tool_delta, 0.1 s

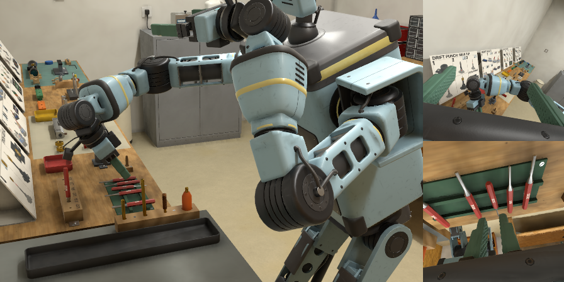R -235 553 1285, 50 84 21, -39 0 92, 19. L -66 123 1046, -77 7 64, 63 -15 76, 110. Base. Camera 618, 0 34 94, 100 0 0

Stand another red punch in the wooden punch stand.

R508504521500501500500 L500500500 B500500500
